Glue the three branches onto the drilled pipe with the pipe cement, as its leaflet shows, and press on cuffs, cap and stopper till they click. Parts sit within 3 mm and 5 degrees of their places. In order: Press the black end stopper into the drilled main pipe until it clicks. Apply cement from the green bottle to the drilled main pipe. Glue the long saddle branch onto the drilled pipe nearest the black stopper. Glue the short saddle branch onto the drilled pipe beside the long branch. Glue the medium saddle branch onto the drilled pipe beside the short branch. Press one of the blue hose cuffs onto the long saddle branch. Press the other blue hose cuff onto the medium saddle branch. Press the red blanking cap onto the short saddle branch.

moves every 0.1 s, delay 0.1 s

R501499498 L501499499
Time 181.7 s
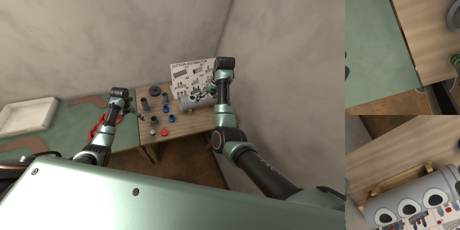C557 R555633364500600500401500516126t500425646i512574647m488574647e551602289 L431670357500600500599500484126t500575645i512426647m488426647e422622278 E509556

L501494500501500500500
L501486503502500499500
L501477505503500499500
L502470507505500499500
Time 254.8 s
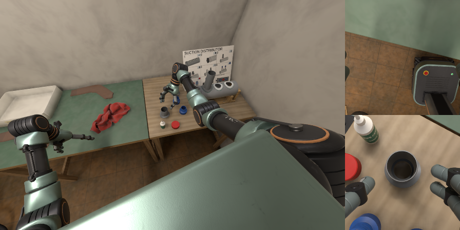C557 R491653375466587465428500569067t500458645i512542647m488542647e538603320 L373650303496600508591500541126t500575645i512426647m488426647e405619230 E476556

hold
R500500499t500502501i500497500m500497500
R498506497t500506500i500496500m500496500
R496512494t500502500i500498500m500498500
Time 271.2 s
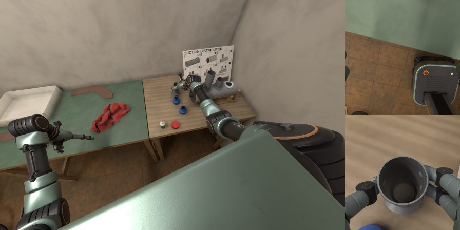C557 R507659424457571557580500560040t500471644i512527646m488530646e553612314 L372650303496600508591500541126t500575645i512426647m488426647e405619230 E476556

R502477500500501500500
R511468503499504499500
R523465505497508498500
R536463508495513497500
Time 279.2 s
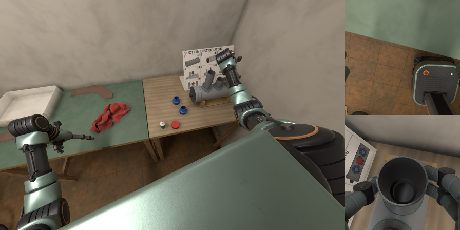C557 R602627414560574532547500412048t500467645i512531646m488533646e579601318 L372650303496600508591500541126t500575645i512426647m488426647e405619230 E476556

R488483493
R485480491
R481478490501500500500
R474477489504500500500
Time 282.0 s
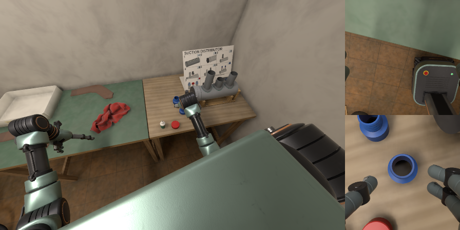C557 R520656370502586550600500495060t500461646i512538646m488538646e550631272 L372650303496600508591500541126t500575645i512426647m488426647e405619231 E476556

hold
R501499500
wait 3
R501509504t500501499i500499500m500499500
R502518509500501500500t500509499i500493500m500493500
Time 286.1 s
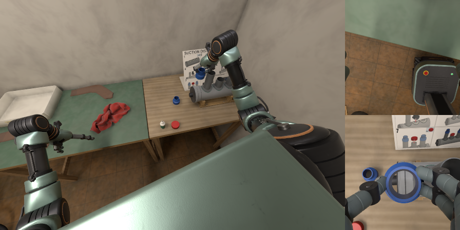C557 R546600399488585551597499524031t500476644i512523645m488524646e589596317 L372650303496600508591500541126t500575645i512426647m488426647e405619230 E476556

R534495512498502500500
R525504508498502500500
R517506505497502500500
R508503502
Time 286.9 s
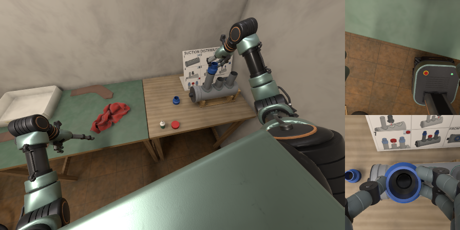C557 R561599405490588547598500522031t500476644i512523645m488524646e596590316 L372650303496600508591500541126t500575645i512426647m488426647e405619230 E476556

hold
R499499498
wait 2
R500499498
hold
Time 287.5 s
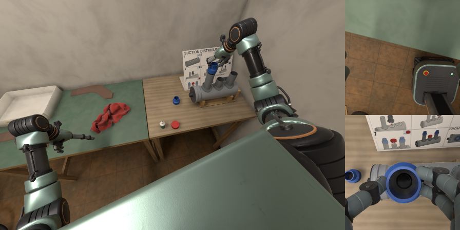C557 R560599404490588547598500522031t500476644i512523645m488524646e596590316 L372650303496600508591500541126t500575645i512426647m488426647e405619230 E476556

hold
R500500498
R500502499499500499500
R500503499498501499500
R499504499
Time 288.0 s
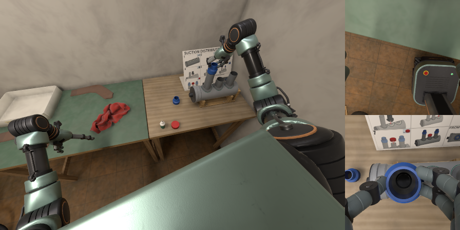C557 R560601405491589545598499521031t500476644i512523645m488524646e594591317 L372650303496600508591500541126t500575645i512426647m488426647e405619230 E476556

R500504499
R501504498
R501504498
R500504498
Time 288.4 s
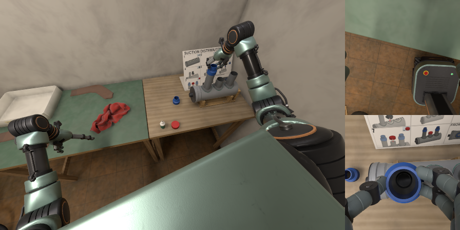C557 R560603405491589545598499521031t500476644i512523645m488524646e594592316 L372650303496600508591500541126t500575645i512426647m488426647e405619230 E476556

R500504498
R500504499
R500503499
R500503498
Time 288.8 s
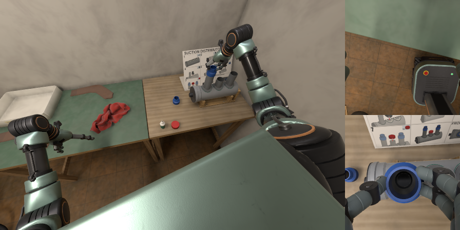C557 R560605405491589545598499521031t500476644i512523645m488524646e595593315 L372650303496600508591500541126t500575645i512426647m488426647e405619230 E476556

R500504498
R500504498
R500505498
R500507498
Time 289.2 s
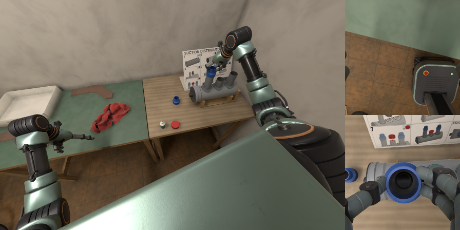C557 R560606405491588546598499521031t500476644i512523645m488524646e595593315 L372650303496600508591500541126t500575645i512426647m488426647e405619231 E476556

R500509499
R500510499
R500512499
R501515499
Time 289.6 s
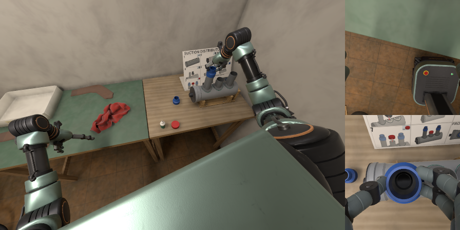C557 R560607405491588547598498521031t500476644i512523645m488525646e595594315 L372650304496600508591500541126t500575645i512426647m488426647e405619231 E476556

R501515499
R501501501500500500500
R501501500498500500500
R500502500
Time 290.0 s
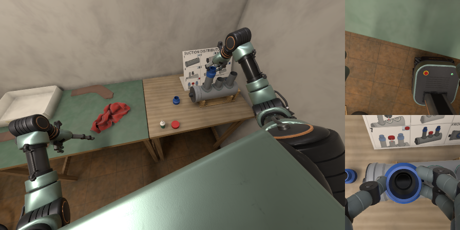C557 R560607405491588546598498521031t500476644i512523646m488525646e595593315 L372650304496600508591500541126t500575645i512426647m488426647e405619231 E476556

hold
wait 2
R500502498t500528488m500477492
R500501497499500500500t500514495i500489497m500488497
R500500497t500499500i500500501m500500501
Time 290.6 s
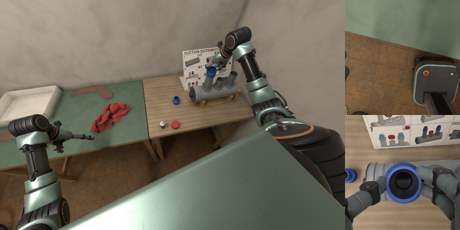C557 R560607405492588546598498521031t500476644i512523646m488525646e595593315 L372650303496600508591500541126t500575645i512426647m488426647e405619231 E476556

R500500498t500498500i500501500m500501500
Rt500498500i500502500m500502500
Rt500497500i500503500m500503500
R500498498t500491501i500510500m500509500
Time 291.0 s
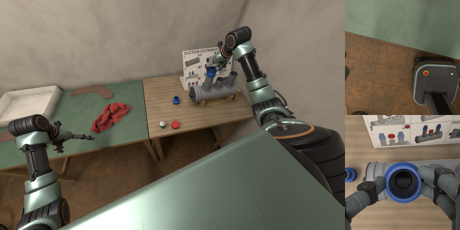C557 R560607405492589545598499521037t500472644i512526646m488527646e595593315 L372650303496600508591500541126t500575645i512426647m488426647e405619230 E476556

R501490494t500491501i500512500m500509500
R501481488500499501500i500508500
R495475481499497501500t500497500
R485475477498495501500t500498500
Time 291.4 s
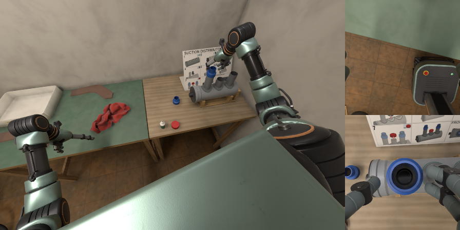C557 R559600400490589544597500523055t500464645i512536646m488536646e598590315 L372649303496600508591500541126t500575645i512426647m488426647e405619230 E476556

R467490479496491503500
R453511485495487504500
R452529493494489504500
R457540499493492504500
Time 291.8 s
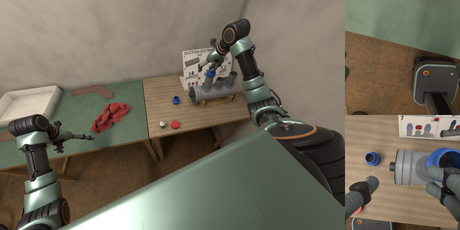C557 R542604394479591535592507538056t500463645i512536646m488536646e586598318 L372650303496600508591500541126t500575645i512426647m488426647e405619231 E476556

R463545501494495503500
R466548502495497501500 L501499498
R468550502496498499500
R469551503497498498500
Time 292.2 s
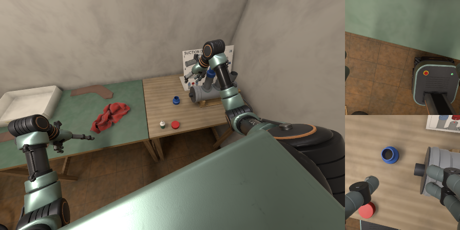C557 R526625395475593526590512542056t500463645i512536646m488536646e568608315 L372650303496600508591500541126t500575645i512426647m488426647e405619230 E476556

R470551503499499497500
R472550502500499495500
R477543501501499494500
R482534500503499494500
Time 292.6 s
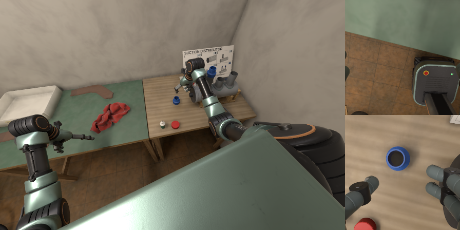C557 R514647396481595524589506544056t500463645i512536646m488536646e552614311 L372650303496600508591500541126t500575645i512426647m488426647e405619230 E476556

R488524499503499496500
R492517499502499497500
R496507500501499498500
hold
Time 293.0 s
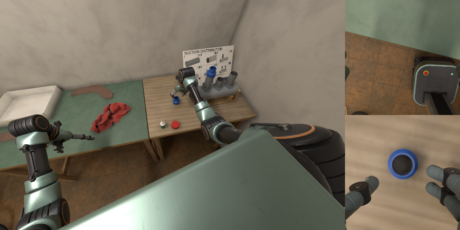C557 R510655396486596526589501546056t500463645i512536646m488536646e546616308 L372650303496600508591500541126t500575645i512426647m488426647e405619230 E476556

hold
R501499499
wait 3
R502499500
hold
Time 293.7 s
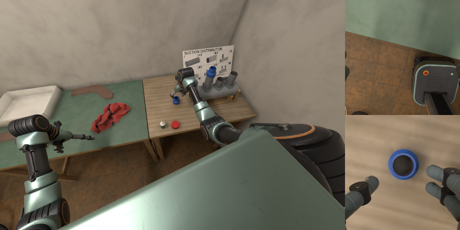C557 R510655396486595526589501546056t500463645i512536646m488536646e546616308 L372650303496600508591500541126t500575645i512426647m488426647e405619230 E476556

hold
hold
R499508502501501500500t500503500i500498500m500498500
R497517506502501500500t500512498i500491499m500491499
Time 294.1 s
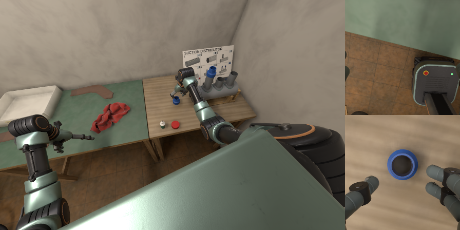C557 R510657397486595527589500545056t500463645i512536646m488536646e546616308 L372650303496600508591500541126t500575645i512426647m488426647e405619230 E476556

R497519506t500504500i500497500m500497500
R498518505t500499501i500500501m500500501
R498516504t500495501m500503501
R498512503
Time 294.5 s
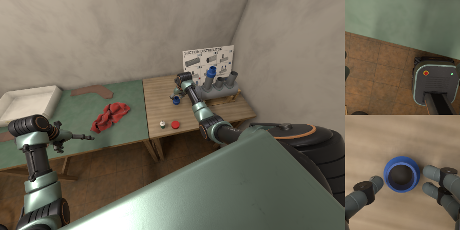C557 R508665400486595528589500545050t500466646i512533647m488533647e544615309 L372650303496600508591500541126t500575645i512426647m488426647e405619230 E476556

R499507501
hold
hold
hold
Rt500508500i500491500m500491500
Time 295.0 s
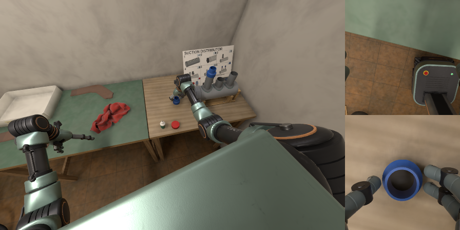C557 R508667401486595528589500545051t500465645i512534647m488534647e544615309 L372650303496600508591500541126t500575645i512426647m488426647e405619230 E476556

Rt500512500i500487500m500488500
Rt500512500i500488500m500487500
Rt500504499i500496499m500496499
Rt500513495i500491496m500490496
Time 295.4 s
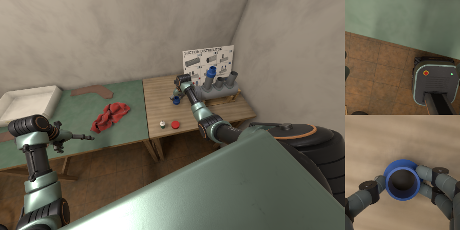C557 R508667401486595528589500545034t500473646i512523647m488525648e544615309 L372650303496600508591500541126t500575645i512426647m488426647e405619230 E476556

R501499499t500523490i500484493m500482493
Rt500528488i500480493m500478492
hold
Ri500479493m500477492
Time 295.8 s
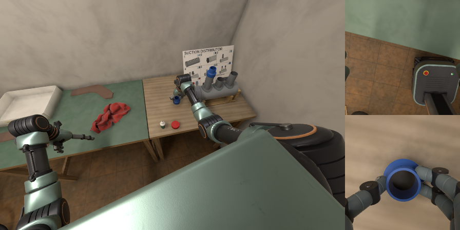C557 R508667401486595528589500545030t500476645i512522646m488524646e544615309 L372650303496600508591500541126t500575645i512426647m488426647e405619230 E476556

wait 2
R501488499
R501477500
R506467505501500501500
R512461511
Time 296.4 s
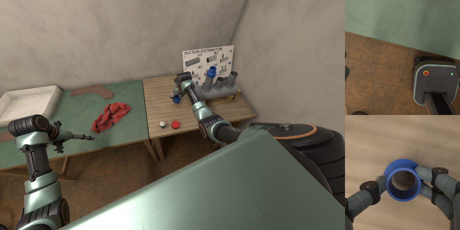C557 R509661401486595528589500545030t500476645i512522646m488524646e545614311 L372650303496600508591500541126t500575645i512426647m488426647e405619230 E476556

R519458518502499501500
R526457523503498502500
R532457524503499502500
R535458522502500501500
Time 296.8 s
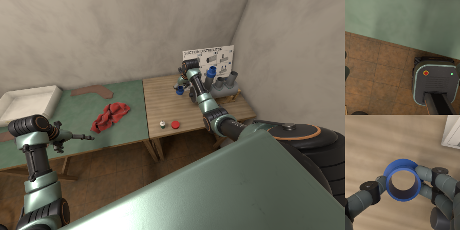C557 R518643410483593531588500547030t500476645i512522646m488524646e553607319 L372650303496600508591500541126t500575645i512426647m488426647e405619230 E476556

R538460520502500500500
R541463517502501500500
R544466514501503500500
R547467512501505500500
